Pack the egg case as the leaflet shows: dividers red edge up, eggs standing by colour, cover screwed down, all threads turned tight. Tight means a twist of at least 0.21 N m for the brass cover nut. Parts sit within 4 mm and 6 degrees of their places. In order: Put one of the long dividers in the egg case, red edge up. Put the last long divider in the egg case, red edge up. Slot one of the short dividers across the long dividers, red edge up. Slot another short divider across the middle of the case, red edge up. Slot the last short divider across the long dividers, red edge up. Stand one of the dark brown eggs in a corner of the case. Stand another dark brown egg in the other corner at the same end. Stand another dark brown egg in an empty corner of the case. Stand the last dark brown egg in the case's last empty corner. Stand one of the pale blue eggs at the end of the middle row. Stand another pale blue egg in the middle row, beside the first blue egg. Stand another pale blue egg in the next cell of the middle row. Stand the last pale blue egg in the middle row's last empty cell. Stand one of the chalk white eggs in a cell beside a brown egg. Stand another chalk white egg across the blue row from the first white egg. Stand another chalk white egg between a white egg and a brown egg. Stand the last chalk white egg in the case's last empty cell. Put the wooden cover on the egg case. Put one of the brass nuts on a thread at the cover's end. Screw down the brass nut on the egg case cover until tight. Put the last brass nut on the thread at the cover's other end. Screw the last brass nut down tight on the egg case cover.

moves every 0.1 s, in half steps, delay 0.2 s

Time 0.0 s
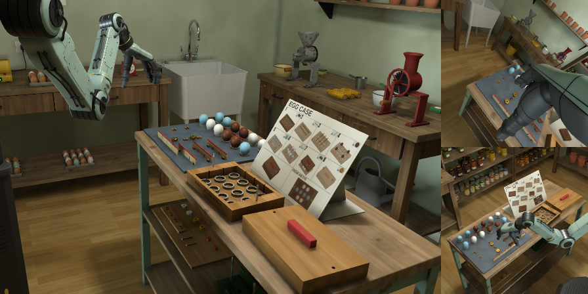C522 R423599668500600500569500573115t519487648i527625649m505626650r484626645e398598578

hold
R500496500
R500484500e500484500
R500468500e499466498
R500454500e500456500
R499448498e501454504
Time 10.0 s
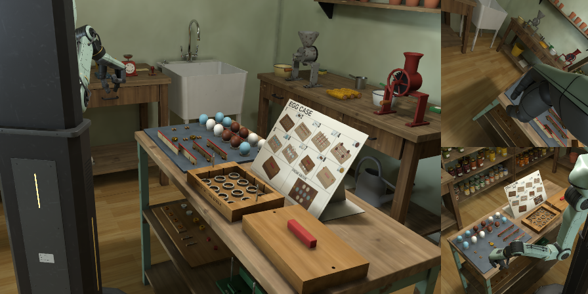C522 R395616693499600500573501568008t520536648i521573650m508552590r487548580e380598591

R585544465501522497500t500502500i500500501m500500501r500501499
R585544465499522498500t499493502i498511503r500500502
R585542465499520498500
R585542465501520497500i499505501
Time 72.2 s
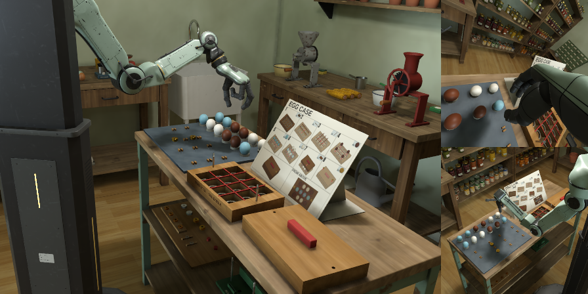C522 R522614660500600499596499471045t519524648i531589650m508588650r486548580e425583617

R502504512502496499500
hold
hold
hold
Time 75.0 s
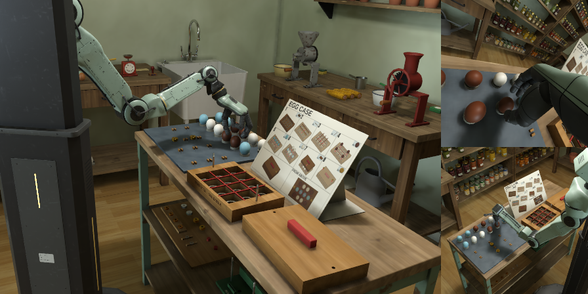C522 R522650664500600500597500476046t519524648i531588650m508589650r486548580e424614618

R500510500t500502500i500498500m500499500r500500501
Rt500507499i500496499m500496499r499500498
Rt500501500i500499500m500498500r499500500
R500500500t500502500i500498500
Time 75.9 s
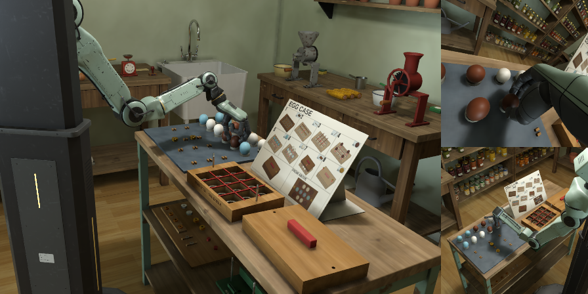C522 R522654664500600500597500476030t519532648i531582649m508581649r486548576e423614617

R499450498t501506499i500495499m500497499r500501497
R500426485r500501497
R498418467t501508499i499495499r500501497
R496440439t501510498i499494499r500501497
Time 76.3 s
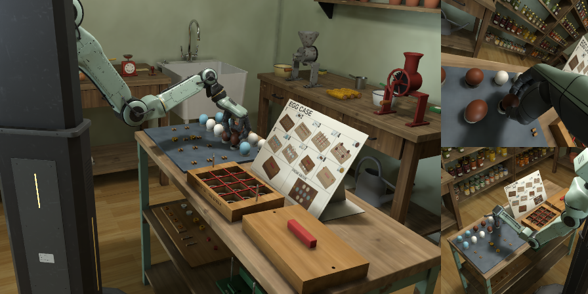C522 R522646664500600500597500476031t520532648i531582650m508581649r486549573e425613618

R495468411t501511498m500496500r500501497
R494488395t501512497i499493498m500496499
R494496393t501513497i499491498m500494499r500501498
R492502394500502500500r500501499
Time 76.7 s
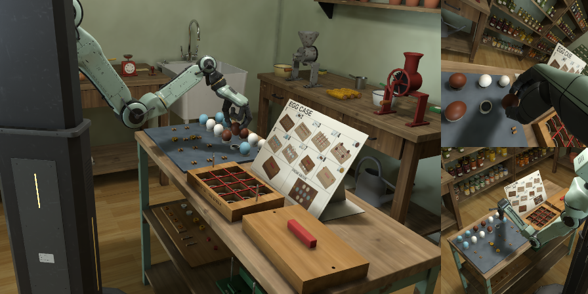C522 R521635645501600500597500476030t520533648i531582650m508581649r486550569e423617610

R493502395m500494498r500501499
R494500395498502501500
R494500395
R494500395
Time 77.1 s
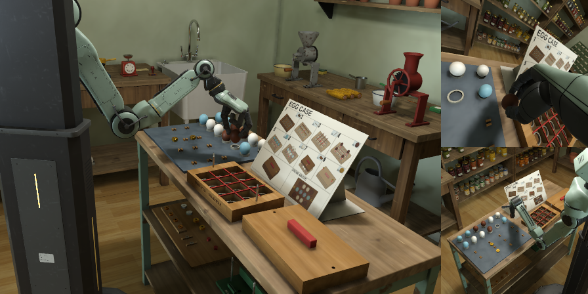C522 R520635625501600501597499476029t520532648i531581650m508580649r486551567e419621600

R494500395
R493498395498502501500
R493500395
R494500395500502500500
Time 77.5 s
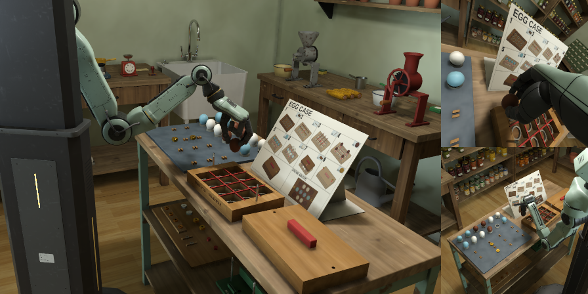C522 R518635601500600500597500475029t520532648i531581650m508580649r486552567e415623591

R494500395
R493500395
R493500395498502501500
R494500395
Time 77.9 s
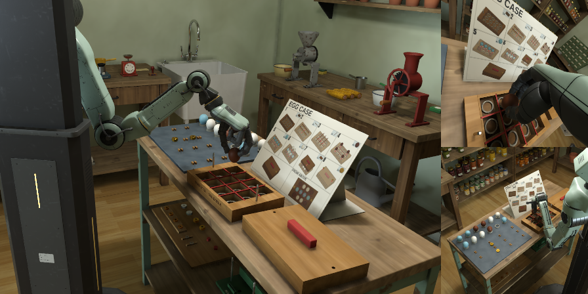C522 R517635575500600501597500474029t520532648i531581650m508580649r486552567e414624583

R494498395
R493500397
R495502403
R496520426
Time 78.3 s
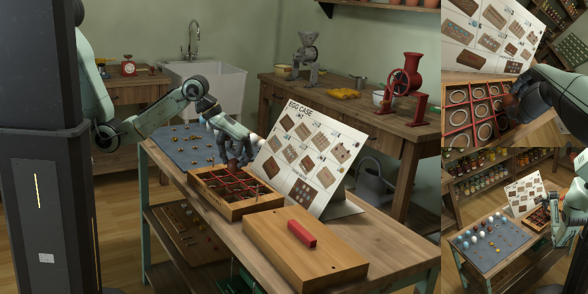C522 R515635554500600501596500474029t520532648i531581650m508580649r486552567e415623575

R496538455
R498542482
R499534496
R498518501
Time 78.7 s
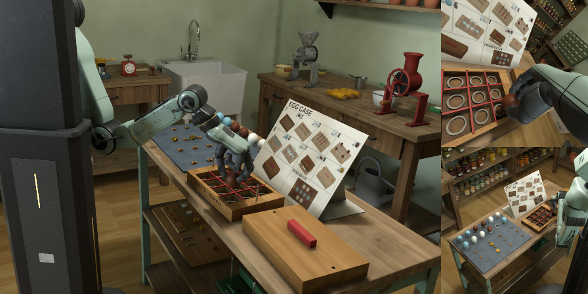C522 R515640540500600501596500474029t520532648i531581650m508580649r486552567e413623572

Rt501509498i499494499m500496499
R500500500500502500500
hold
hold
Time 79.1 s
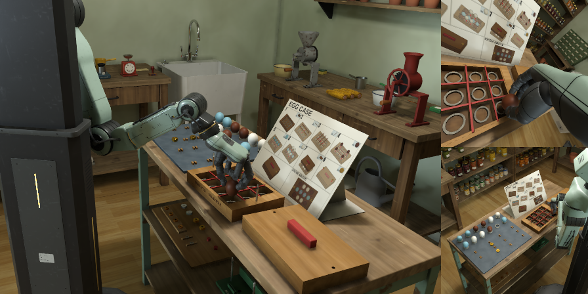C522 R514644540500600500596500473030t520532648i531582650m508580649r486552567e412623573

R500516500
R499534498
R497538499
R500530500t501506499i499495499m500497499
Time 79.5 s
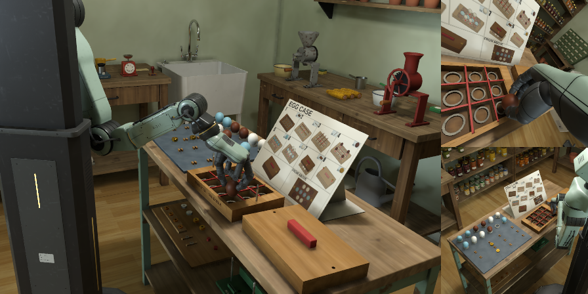C522 R515647540500600500596500473030t520532648i531582650m508580649r486552567e411624573

R500520500t500502500i500498500m500499500
R500512500t500499500i500501500m500501500
hold
Ri500501500m500501500
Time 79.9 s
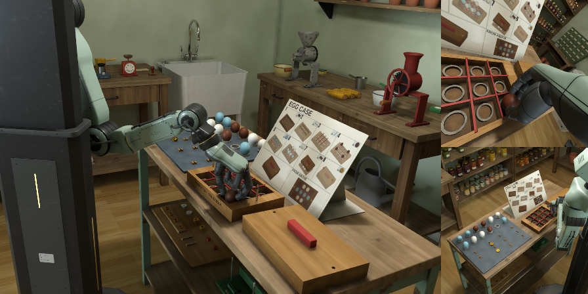C522 R515653540500600500596500473031t520531649i531582650m508581650r486552567e409624574

Rt500499500i500501500m500502500
Rt500497500i500503500m500504500
Rt500493500i500507500m500507500r500499503
R500494500t500494500i500505500r500499506
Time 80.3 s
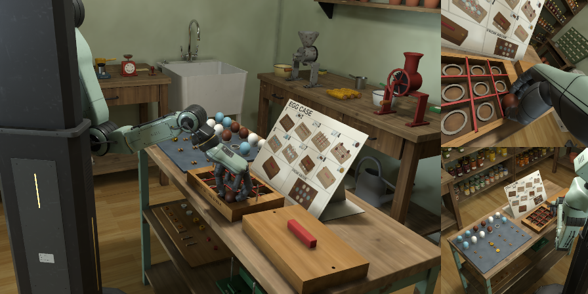C522 R515653540500600500596500473034t520530648i531584650m508582650r486552567e409625574

R498474501r500499506
R500456508r500499507
R502450535r500499506
R504456566r500498505
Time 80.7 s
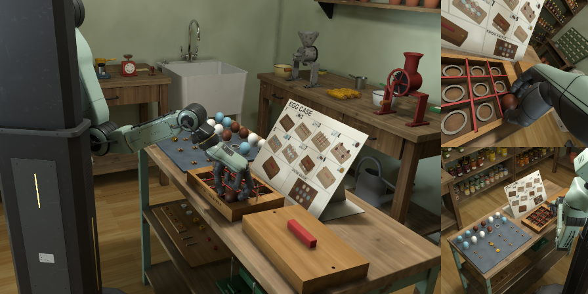C522 R514649540500600500596500473046t519524648i531589650m508589650r486550573e411624574

R506474588
R506492601
R505500603500502500500r500500501
R504502601
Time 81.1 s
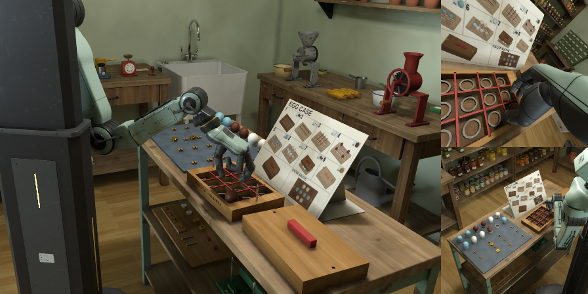C522 R516642555500600500596500473046t519524648i531589650m508589650r486548579e411624579

R506500601
R507500603
R505500603
R502500602
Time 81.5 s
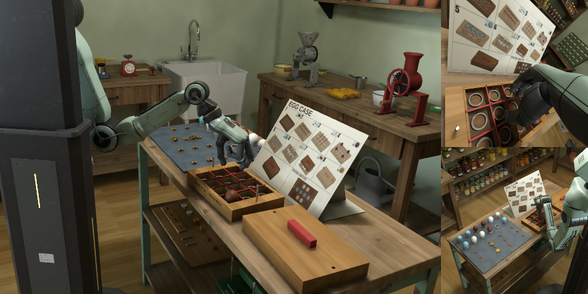C522 R517642578500600499596500471046t519524648i531589650m508589650r486548580e411625586

R502500602502502499500
R501500602
R500500601
R500498601
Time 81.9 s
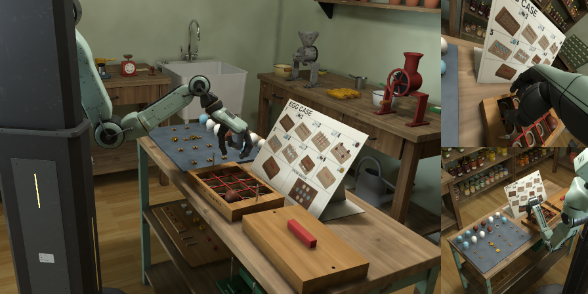C522 R518642601501600500595499470046t519524648i531589650m508589650r486548580e412624593

R498498601501500502500
R497500604501502502500
R497500604
R494500602
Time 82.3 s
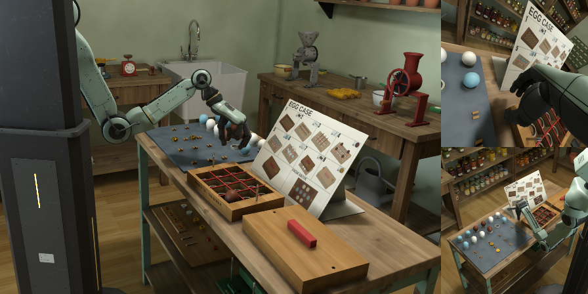C522 R517642627500600499595500469046t519524648i531589650m508589650r486548580e416622601

R492500601
R492500601502500499500
R492500603
R492498601
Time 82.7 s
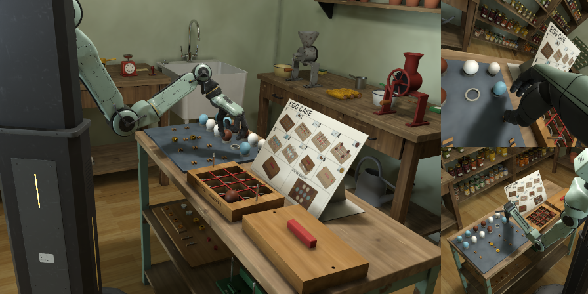C522 R516642650500600500595500469046t519524648i531589650m508589650r486548580e419618612

R492498601500502500500
R492500595
R492500582502500499500
R495504564
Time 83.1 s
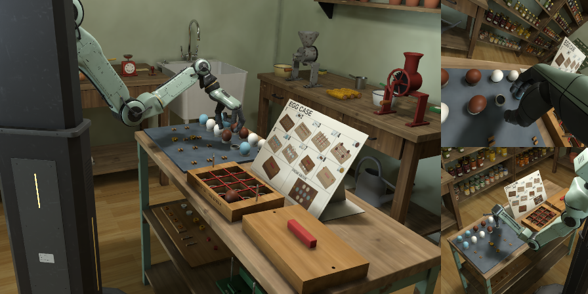C522 R515642669500600499595500468046t519524648i531589650m508589650r486548580e423612624

R496512541
R498520520
R500512506
hold
